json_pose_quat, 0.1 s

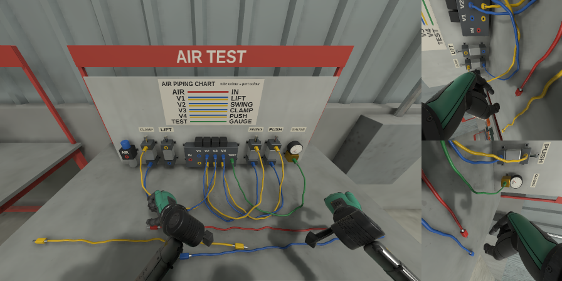R 362 -445 941, -1 -77 -64, 100 -1 0, 13, tips 15 27 124, 15 66 125, 7 43 74, -10 40 66, -21 39 60. L 368 190 943, 0 77 -64, -100 0 0, 13, tips 15 -27 124, 15 -67 125, 6 -43 74, -10 -40 66, -21 -39 60. Base. Head 0 30. Camera 115 0 1395, 84 0 -54, 0 -100 0
{"right": {"position": [0.362, -0.445, 0.941], "rotation": [0.297, 0.644, 0.637, -0.303], "gripper": 0.013, "thumb": [0.015, 0.027, 0.124], "index": [0.015, 0.066, 0.125], "middle": [0.007, 0.043, 0.074], "ring": [-0.010, 0.040, 0.066], "little": [-0.021, 0.039, 0.060]}, "left": {"position": [0.368, 0.190, 0.943], "rotation": [0.298, -0.639, 0.643, 0.299], "gripper": 0.013, "thumb": [0.015, -0.027, 0.124], "index": [0.015, -0.067, 0.125], "middle": [0.006, -0.043, 0.074], "ring": [-0.010, -0.040, 0.066], "little": [-0.021, -0.039, 0.060]}, "base": [0.000, 0.000, 0.000], "head": [-0.002, 0.520]}

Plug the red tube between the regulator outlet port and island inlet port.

{"right": {"position": [0.360, -0.448, 0.931], "middle": [0.006, 0.043, 0.073]}, "left": {"position": [0.369, 0.187, 0.936], "gripper": 0.012, "index": [0.015, -0.067, 0.126], "middle": [0.006, -0.043, 0.075]}, "head": [0.001, 0.518]}
